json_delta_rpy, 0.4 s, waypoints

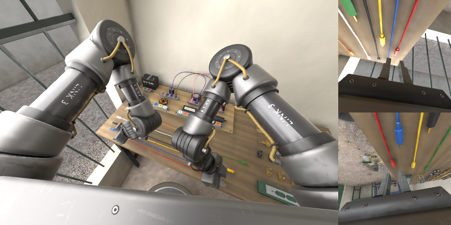R 217 -206 48, -21 -63 -74, 95 -31 -1, 21. L 386 287 48, 21 63 -74, -95 32 -1, 21. Base. Camera 126 6 577, 62 5 -78, 8 -100 0

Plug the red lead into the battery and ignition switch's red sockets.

{"right": {"position": {"x": 1.0, "y": -1.8, "z": -33.3}, "rotation": {"roll": 0.0, "pitch": 0.0, "yaw": -0.5}}, "left": {"position": {"x": -1.4, "y": -0.2, "z": -33.2}, "rotation": {"roll": 0.1, "pitch": 0.5, "yaw": -0.3}}}
